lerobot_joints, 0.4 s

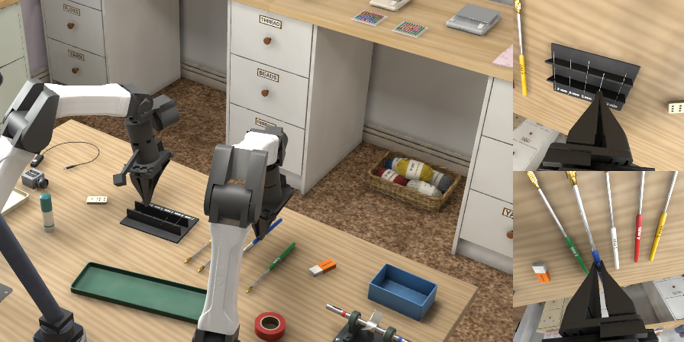R joints 15 24 87 54 93 22, 446 -192 863, 26 1 -97, 12 99 4, 8. L joints 22 37 70 65 80 25, 432 96 856, 4 -21 -98, -3 98 -21, 0. Camera -815 -812 1978, 74 37 -56, 47 -88 3
{"right_j1.pos": 14.7, "right_j2.pos": 24.3, "right_j3.pos": 87.3, "right_j4.pos": 53.7, "right_j5.pos": 93.5, "right_j6.pos": 21.7, "right_grip.pos": 10, "left_j1.pos": 22.2, "left_j2.pos": 37.5, "left_j3.pos": 70.2, "left_j4.pos": 65.4, "left_j5.pos": 79.9, "left_j6.pos": 24.8, "left_grip.pos": 0}

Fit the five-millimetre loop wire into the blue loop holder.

{"right_j1.pos": 14.9, "right_j2.pos": 24.3, "right_j3.pos": 84.2, "right_j4.pos": 57.3, "right_j5.pos": 92.7, "right_j6.pos": 32.8, "right_grip.pos": 0, "left_j1.pos": 24.1, "left_j2.pos": 29.1, "left_j3.pos": 73.9, "left_j4.pos": 63.6, "left_j5.pos": 86.4, "left_j6.pos": 32.5, "left_grip.pos": 0}
